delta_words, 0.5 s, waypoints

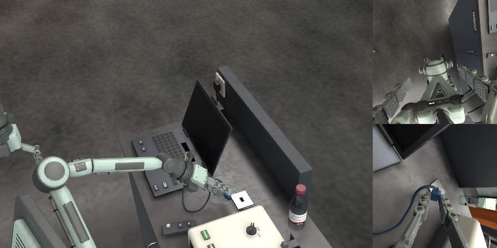R 41 1141 1018, 69 71 13, 69 -59 -41, 21. L -529 891 886, 0 100 0, 96 0 29, 116. Camera 1204, -4 64 77, 100 7 0

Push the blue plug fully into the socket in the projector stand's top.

R right 30 down 1 near 2 tipaway 25 cw 18 tipleft 3 close 21 L right 0
